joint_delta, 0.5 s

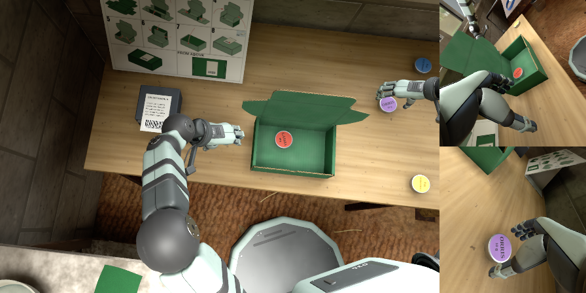R joints 118 41 -17 78 -41 -28 -72, 498 -404 38, 0 0 -100, 64 77 0, 74, tips 12 -4 104, 18 82 105, 3 83 105, -10 83 102. L joints 132 17 6 92 -28 -44 -84, 500 150 153, 0 0 -100, 9 100 0, 76, tips 12 5 104, 18 -84 106, 3 -84 105, -11 -84 102. Torso joints 681. Base. Camera 306 229 1040, 21 -8 -97, -31 -95 1

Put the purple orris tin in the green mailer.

R447506527476496517493498t501501500i500499500m500499500r500498500 L500500500500500500500499t500500500i500500500m500501500r500500500 B500500500
